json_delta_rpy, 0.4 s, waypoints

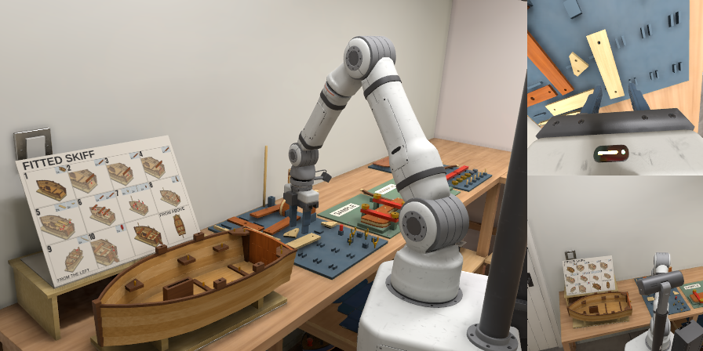R 437 -287 84, 0 0 -100, -82 57 0, 48. Camera 46 1097 698, 33 -89 -30, -93 -36 4

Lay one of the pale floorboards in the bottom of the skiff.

{"arm": {"position": {"x": -0.8, "y": -26.0, "z": -32.0}, "rotation": {"roll": -0.2, "pitch": -0.1, "yaw": 11.4}}}
